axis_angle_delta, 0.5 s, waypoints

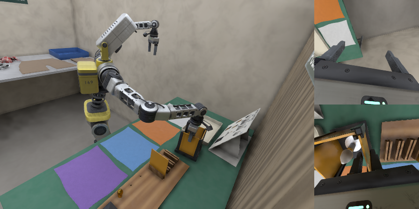R 452 -526 973, 0 0 -100, -80 -59 0, 22. L 453 190 1312, 0 0 -100, 0 100 0, 110. Base. Camera -99 -1059 1596, 41 76 -50, 91 -41 13

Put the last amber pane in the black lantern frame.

right position: -0.6 -0.2 5.2
left position: 0.0 0.0 0.0
